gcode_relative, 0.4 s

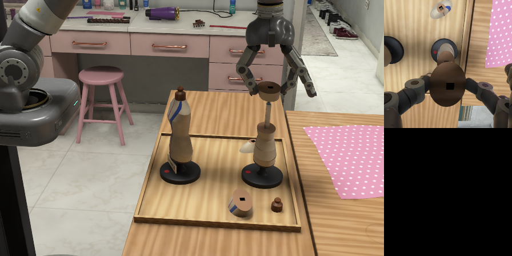R 698 1 274, 7 0 -100, 100 3 7, 50, tips 0 -38 176, 30 99 175, 0 35 178, -30 99 175. Camera 615 -1106 722, -9 88 -46, 99 10 1

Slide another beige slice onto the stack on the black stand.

G91 G1 X0.4 Y0.6 Z-23.8 A0.0 B0.0 C0.0 S34.8
